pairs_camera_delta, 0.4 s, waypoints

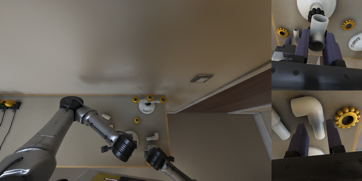R 98 389 680, 1 37 93, 0 93 -37, 33. L -43 280 576, 0 36 93, 1 -93 36, 26. Base. Head 7 69. Camera 822, 0 -36 -93

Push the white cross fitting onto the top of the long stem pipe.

R: position x=-1 y=+10 z=+24 rotation rx=+0.6 ry=-0.4 rz=+0.4 | L: position x=+0 y=+6 z=+16 grip=-26 | base forward=+0 left=+0 turn_left=-0.1
